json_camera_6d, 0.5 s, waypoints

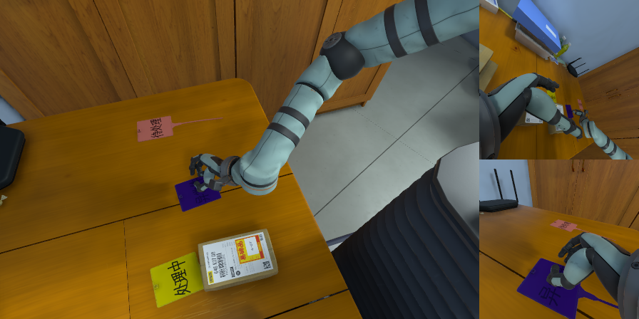R -115 52 646, -61 60 51, -38 -80 47, 10, tips 14 23 90, 15 56 91, 5 36 63. L 84 287 212, -15 -84 53, 90 -33 -27, 81, tips 13 10 103, 18 -89 104, 3 -89 105. Camera 605, 0 -54 -84
{"right": {"position": [-0.115, 0.052, 0.646], "rotation": [-0.691, -0.094, -0.716, -0.380, -0.795, 0.472], "gripper": 0.010, "thumb": [0.014, 0.023, 0.090], "index": [0.015, 0.056, 0.091], "middle": [0.005, 0.036, 0.063]}, "left": {"position": [0.084, 0.287, 0.212], "rotation": [-0.404, -0.437, -0.804, 0.903, -0.332, -0.273], "gripper": 0.081, "thumb": [0.013, 0.010, 0.103], "index": [0.018, -0.089, 0.104], "middle": [0.003, -0.089, 0.105]}}

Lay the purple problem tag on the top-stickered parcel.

{"right": {"position": [-0.037, 0.042, 0.656], "rotation": [-0.716, -0.077, -0.694, -0.375, -0.796, 0.475], "gripper": 0.011, "thumb": [0.014, 0.023, 0.090], "index": [0.015, 0.056, 0.091], "middle": [0.005, 0.036, 0.063]}, "left": {"position": [0.084, 0.287, 0.212], "rotation": [-0.403, -0.438, -0.804, 0.903, -0.331, -0.272], "gripper": 0.081, "thumb": [0.013, 0.010, 0.103], "index": [0.018, -0.089, 0.104], "middle": [0.003, -0.089, 0.105]}}
